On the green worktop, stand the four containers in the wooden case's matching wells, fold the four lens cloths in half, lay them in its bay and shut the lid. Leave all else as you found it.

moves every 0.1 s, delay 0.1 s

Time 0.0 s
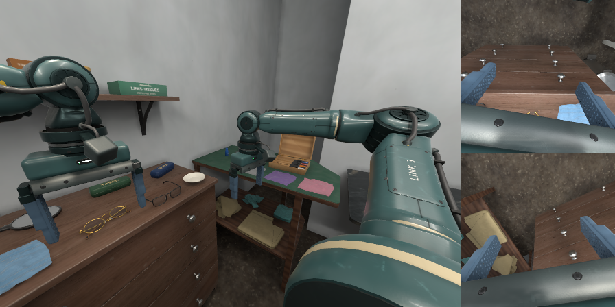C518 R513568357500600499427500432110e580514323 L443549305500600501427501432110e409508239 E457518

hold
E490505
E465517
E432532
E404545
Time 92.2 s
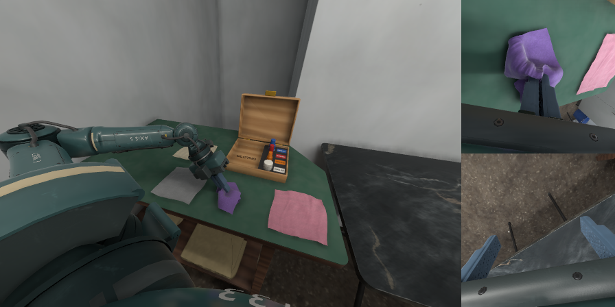C535 R631561225499600500425499566110e604507156 L496597334552584482579445474002e397545315 E541535

L489505504496500490500
L491504503497500492500
L494502502498500494500
L496501501499500496500
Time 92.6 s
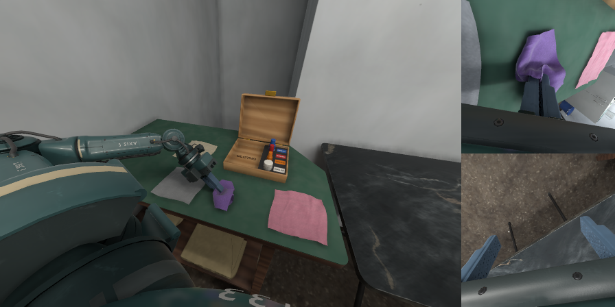C535 R631561225499600500425499566110e604507156 L491599335564573478570432477002e393547308 E541535

L498501501
hold
hold
L501499499500500500510
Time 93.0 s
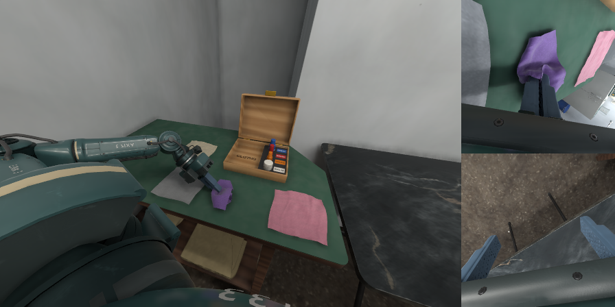C535 R631561225499600500425500566110e604507156 L490599336567571477567429477002e392547306 E541535

L503497499500500500518
L504496499
L504496499500500500511
L501497499
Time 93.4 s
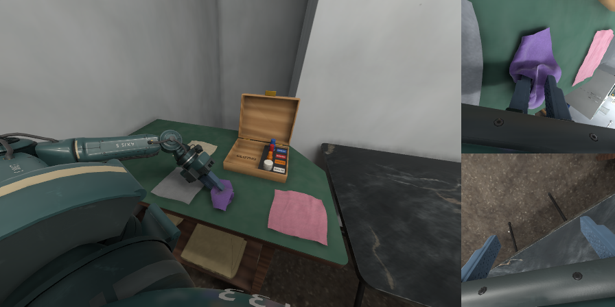C535 R631561226499600500425500566110e604507156 L491598335567571477567429477022e392547307 E541535

L499497500
L496495501
L493493503
L489488505e497507492
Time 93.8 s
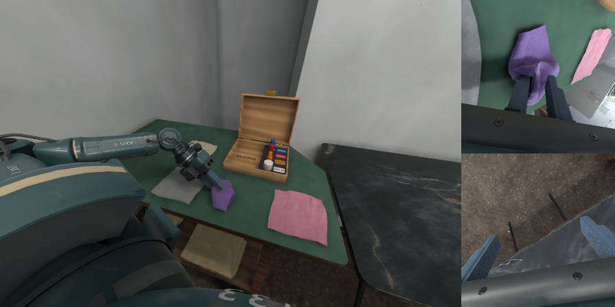C535 R631561225499600500425500566110e604507156 L490596335567571477567429477022e392547306 E541535

L487485506501500501503e496506491
L488485506502500504500
L491486506503500507500
L495487507505499510500
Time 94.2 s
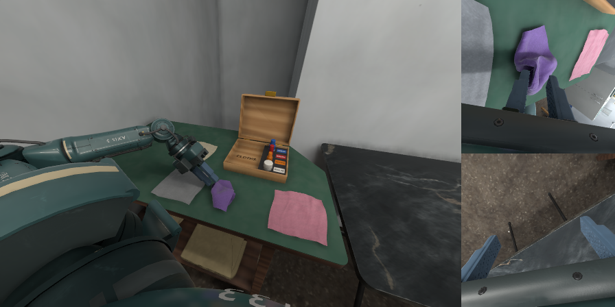C535 R631561225499600500425500566110e604507156 L485590338564574479570432476025e390549303 E541535

L497488507507499512500
L499489507507499513500
L500489507507499514503
L500489508507499514500
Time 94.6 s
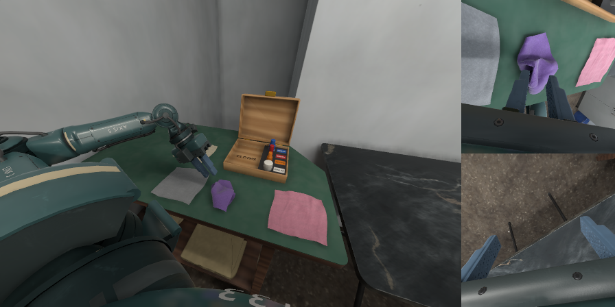C535 R631561225499600500425500566110e604507156 L484585341550586487581449472026e392547307 E541535

L500489508507499514500
L500490506506499512500
L500492505505499510500
L499494504504500507500
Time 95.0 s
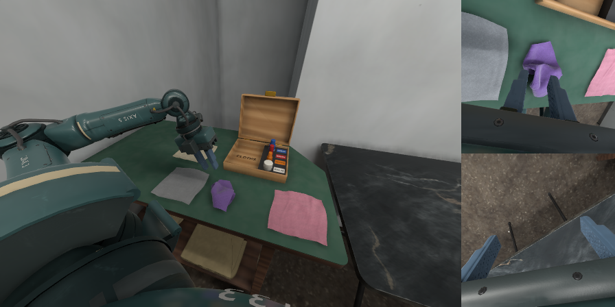C535 R631561225499600500425500566110e604507156 L484580344533594497589468469028e397544315 E541535

L500496503503500505500
hold
L500500500
hold
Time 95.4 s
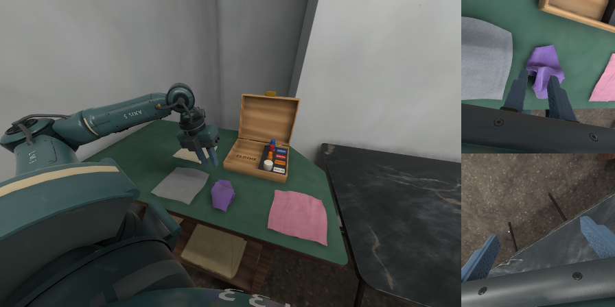C535 R631561225499600500425500566110e604507156 L484579345527596500591474468028e400543319 E541535

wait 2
L501500500 B500500501
L503500499500501500500 B500501503
L506500499 B500501505
L507500499500502500500 B501501507
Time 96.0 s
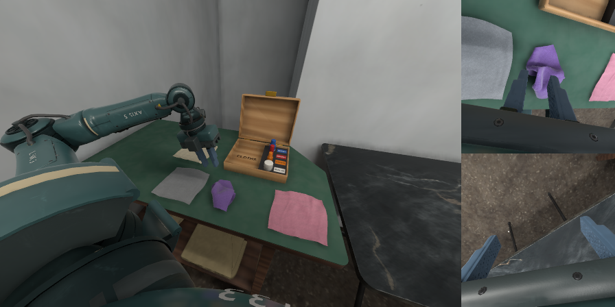C535 R631561226499600500425500566110e604507156 L484579345527596500591474468028e400542319 E541535

L509500499500502500500 B501502510
L511500499500502500500 B501502512
L512501499500502500500 B501502514
L514500498500503500500 B501503515
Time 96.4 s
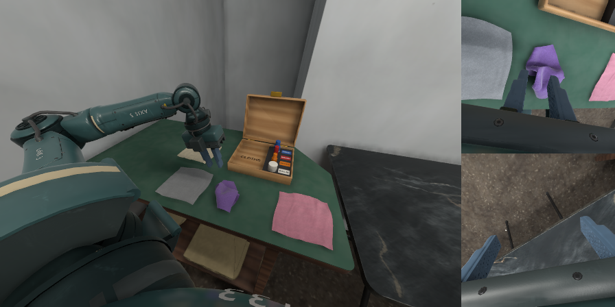C535 R631561225499600500425500566110e604507156 L488579344527596499590474466028e403542322 E541535

L516500497500504500500 B501503516
L517500497500504500500 B501503518
L518500496500504500500 B502504520
L519500496500504499500 B502504521
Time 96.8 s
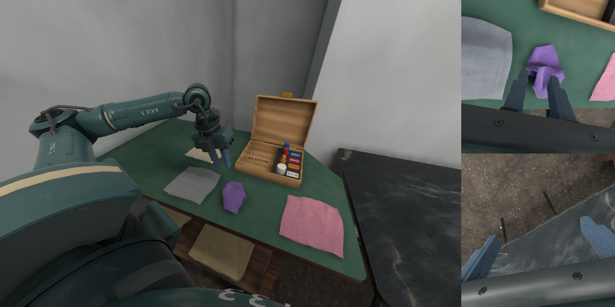C535 R631561225499600500425500566110e604507156 L495579343527596498588475461028e408540327 E541535

L520500496500504499500 B502504522
L521500495500504500500 B501504523
L521500494500505500500 B502504523
L521500494500505500500e518492511 B502504523
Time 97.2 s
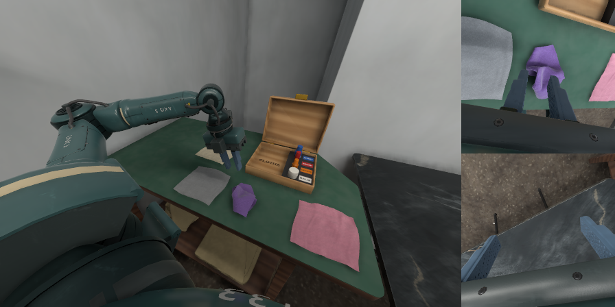C535 R631561226499600500425500566110e604507156 L504579341527596496586474455028e415538332 E541535

L521500493500505500500 B502505524
L521500493500504500500 B501505524
L521500492499504500500 B502505524
L520500492500505500500 B502504523
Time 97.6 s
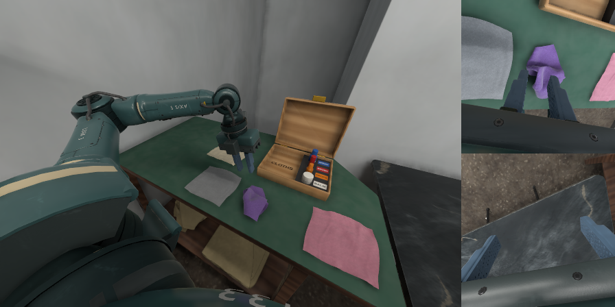C535 R631561226499600500425500566110e604507156 L513579338526596494582474449028e424535337 E541535

L520500492500505500500 B502504523
L519500493500504499500 B501504523
L518500493500504499500 B501504521
L517500492500504500500 B502503520
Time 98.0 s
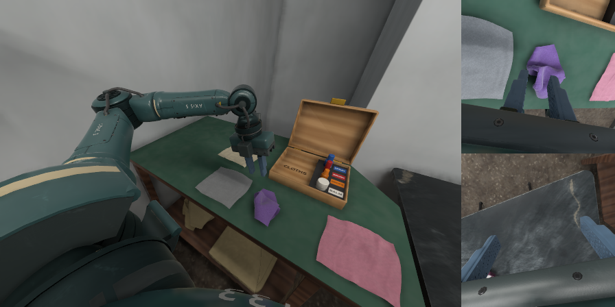C535 R631561226499600500425500566110e604507156 L521579335526596492579474444028e432534341 E541535

L516500492500504500500 B502503519
L515500493500504500500 B501503517
L513500494500503500500 B501503515
L511500494500502500500 B501503514
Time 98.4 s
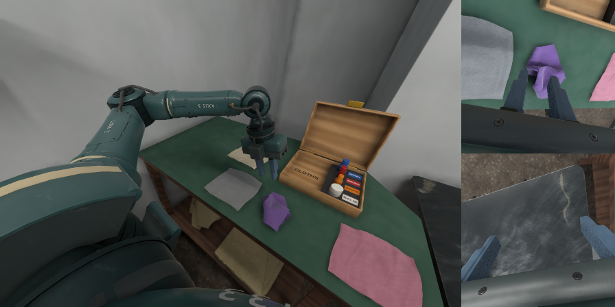C535 R631561225499600500425500566110e604507156 L528579331525596491575474439028e440533343 E541535

L510500495500502500500 B501502512
L508500496500502500500 B501502510
L506500496500502500500 B501502508
L505500497 B500501506
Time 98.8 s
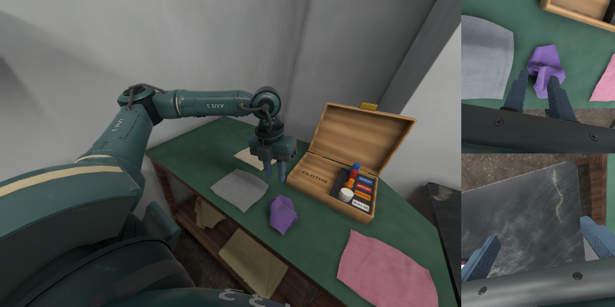C535 R631561226499600500425500566110e604507156 L533579329525596490573474437028e445533344 E541535

B500500504
hold
L501500500
hold
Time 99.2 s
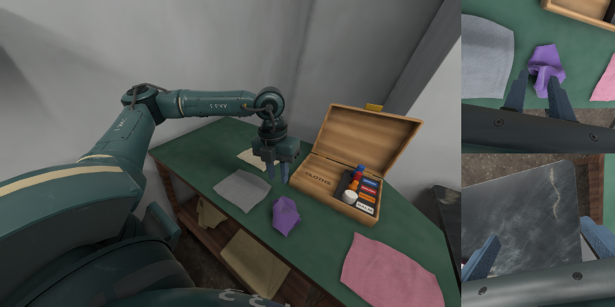C535 R631561226499600500425500566110e604507156 L534579328525596490573474436028e446532344 E541535

L500500500
hold
hold
E493501
E470504
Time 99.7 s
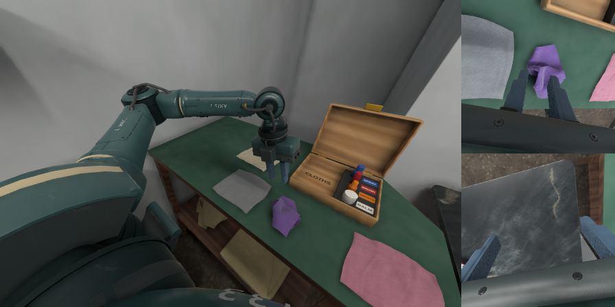C535 R631561226499600500425500566110e604507156 L534579328525596490573474436028e446532344 E541535

E439508
E412511
E403512
E417510
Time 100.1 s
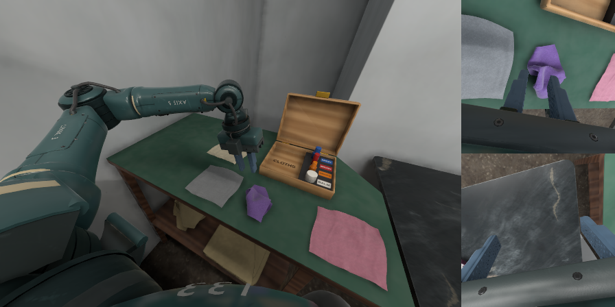C537 R627560260499600500411500545110e618506186 L507578334527596496587474457028e418532327 E526537

E447506
hold
hold
hold
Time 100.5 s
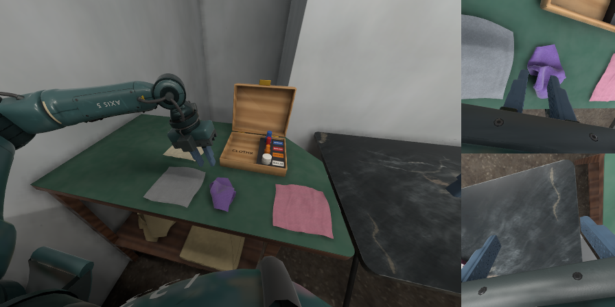C539 R616560289499600500403500523110e625505215 L482577333527596503594474478028e397531306 E513539

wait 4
R501500499
R502501498500502501500
R503503495501504501500
R504505493501505502500
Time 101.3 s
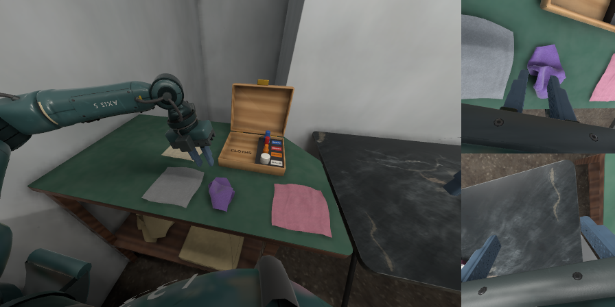C539 R616560289499600500403499523110e625506215 L481577333527596503594474479028e396531305 E513539

R504507491501507503500
R504509490501508503500e504513488
R504512490501509504500e505516487
R502514490501509505500e506521488
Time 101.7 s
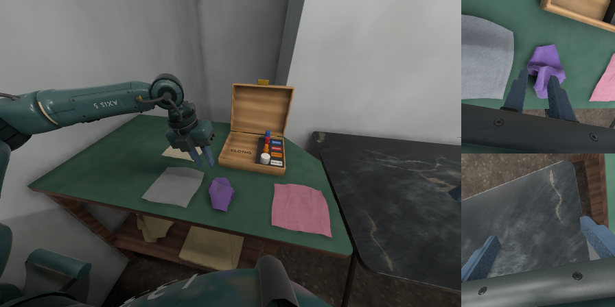C539 R618563286495600502406495533110e627512210 L481577333527596503594474479028e396531305 E513539

R498517490500510507500
R494519492500510507500
R490520496500509507500e507534494
R485521499500507508500e506534499
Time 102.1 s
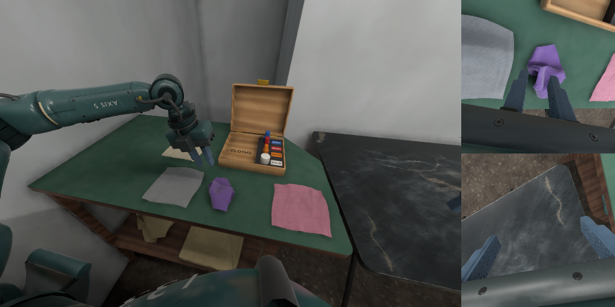C539 R617570282486599504412486546110e630523205 L481577333527596503594474479028e396531305 E513539

R479521503500506509500e506537502
R473520507500505508500
R468518511500503507500e504538517
R463515513499501506500e503536522
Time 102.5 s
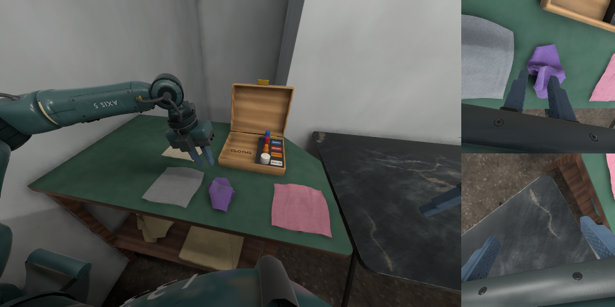C539 R608578283475597506419476554110e632538207 L481577333527596503594474479028e396531305 E513539

R459510515500498505500e500531530
R455506517500497504500e499526534
R453504517500496502500e497520539
R453500516500494500500e495515543
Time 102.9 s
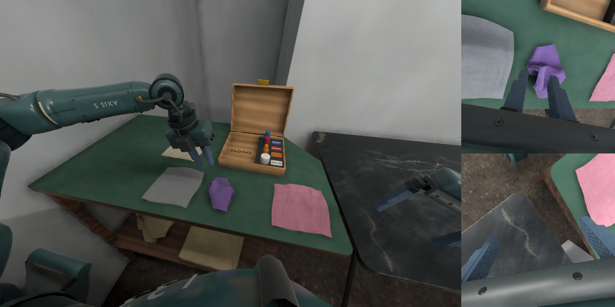C539 R591583289468595505421470553110e633552219 L481577333527596503594474479028e396531305 E513539

R454497514501493498500e493509544
R456495511502493496500e491502543
R458493508503493494500e490496542
R462492506503493492500e488491542
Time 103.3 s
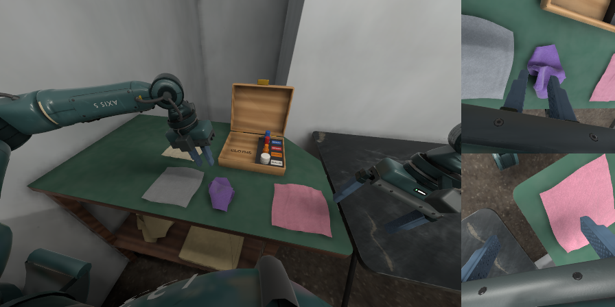C539 R571583296471596503415473545110e630556238 L481577333527596503594474479028e396531305 E513539

R466492504504494491500e486487540
R470493503504495491500e487484535
R474494501505495491500e485481532
R479494500505495490500e486481528
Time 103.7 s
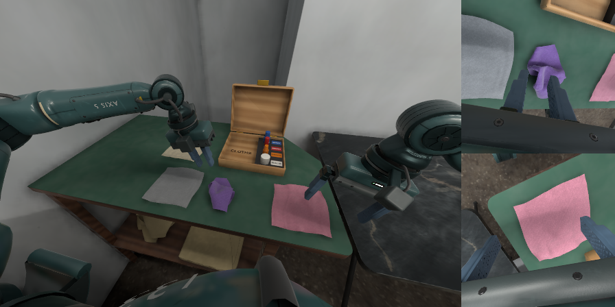C539 R556580297483598506408482535110e624551255 L481578333527596503594474479028e396531305 E513539

R483495500505496491500e487481523
R487496500504497492500e489481518
R490496500504498493500e489483516
R492497499504498494500e490486512
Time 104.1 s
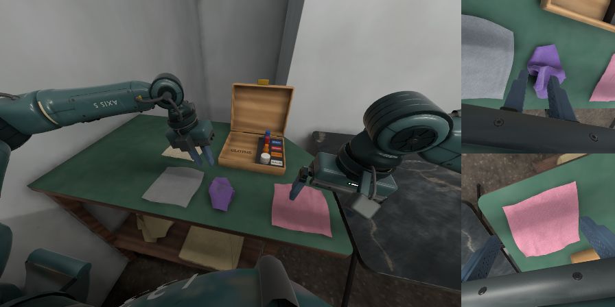C539 R548577297497599512404493529110e618543266 L481577333527596503594474479028e396531305 E513539

R494498499503498495500e493490509
R497499500501499497500e494493506
R499500500501500498500e497496503
R500500500e499499501
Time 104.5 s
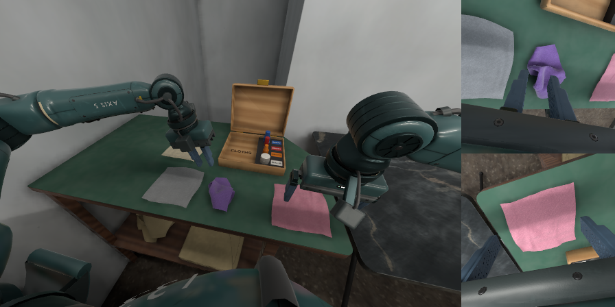C539 R545576297504599516404500526110e615538270 L481577333527596503594474479028e396531305 E513539

Re500499500
hold
R500500500
R500500500499500500495 L503500500
